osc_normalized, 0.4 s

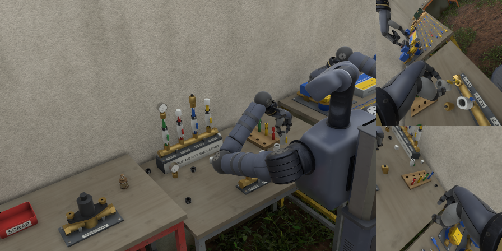R 500 -389 254, 0 1 -100, 87 49 0, 17, tips 15 25 125, 15 70 125, 7 43 74, -10 41 66, -22 39 60. L 413 -100 176, 0 -2 -100, 0 100 -2, 11, tips 15 -29 124, 15 -65 125, 7 -45 62, -10 -43 56, -22 -42 51. Base. Camera -756 1034 1173, 75 -42 -50, -53 -85 -8

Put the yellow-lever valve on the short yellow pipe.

[0.000, 0.000, 0.000, 0.000, 0.000, 0.000, 0.65, 0.000, 0.000, 0.000, 0.000, 0.000, 0.000, 0.000, 0.000, 0.000, 0.000, 0.000, 0.000, 0.000, 0.000, 0.000, -0.113, -0.078, -0.025, 0.007, 0.020, -0.003, 1.00, 0.000, 0.000, 0.000, 0.000, 0.000, 0.000, 0.000, 0.000, 0.000, 0.000, 0.000, 0.000, 0.000, 0.000, 0.000, 0.000, 0.000, 0.000]
